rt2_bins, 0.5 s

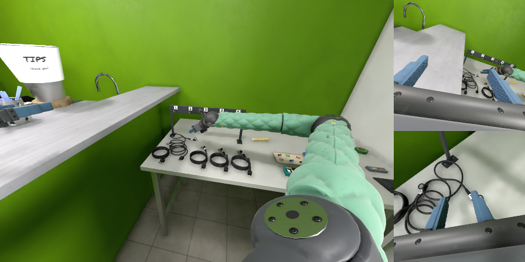R 747 -656 115, 78 -4 -62, 0 -100 5, 43. L 676 -2 431, 60 -80 -7, -79 -60 9, 110. Camera 123 -67 541, 63 -63 -45, -70 -71 0

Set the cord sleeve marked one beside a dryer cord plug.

0 160 113 78 138 125 129 188 128 128 128 128 128 128 0
